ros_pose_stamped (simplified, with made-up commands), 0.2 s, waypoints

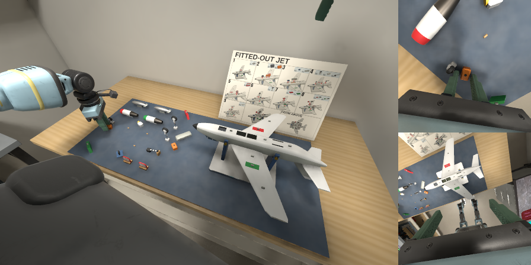R 475 -42 463, 0 0 -100, 0 -100 0, 110. L 419 632 30, 0 -1 -100, -73 -68 0, 28. Base. Head 29 46. Camera 192 38 491, 61 33 -72, 48 -88 0
right_pose: {position: {x: 0.4750, y: -0.0424, z: 0.4631}, orientation: {x: -1.000, y: 0.001, z: 0.000, w: 0.000}}
right_gripper: {position: 0.1100}
left_pose: {position: {x: 0.4195, y: 0.6323, z: 0.0299}, orientation: {x: 0.917, y: -0.398, z: 0.002, w: 0.003}}
left_gripper: {position: 0.0280}
base: {forward: 0.0000, left: 0.0000, turn_left: 0.000}
head: {pan: 0.500, tilt: 0.808}

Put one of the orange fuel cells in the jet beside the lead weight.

left_pose: {position: {x: 0.4194, y: 0.6323, z: 0.0300}, orientation: {x: 0.917, y: -0.398, z: 0.002, w: 0.003}}
left_gripper: {position: 0.0000}
base: {forward: 0.0000, left: 0.0001, turn_left: 0.000}
head: {pan: 0.499, tilt: 0.806}
